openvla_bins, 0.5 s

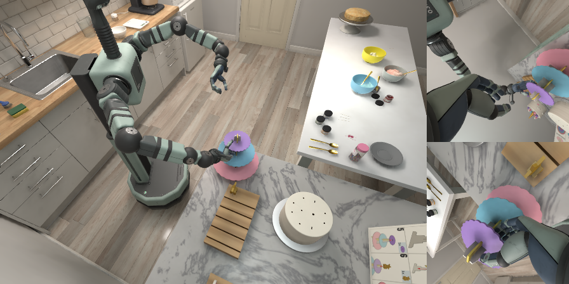R 89 22 1016, 56 -67 49, 18 67 72, 49, tips 13 8 105, 18 70 105, 3 70 105, -10 70 102. L 45 -254 1046, 49 85 -20, 87 -48 10, 19, tips 13 -23 105, 18 -55 105, 4 -55 105, -11 -56 102. Base. Camera 1024, -3 -62 -79

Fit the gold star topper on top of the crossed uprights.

111 149 113 127 128 127 158 128 128 128 128 128 128 128 128 128 128 128 128 128 128 128 128 128 128 63 128 128 128 128 128 128 128 128 128 128 128 128 128 128 128
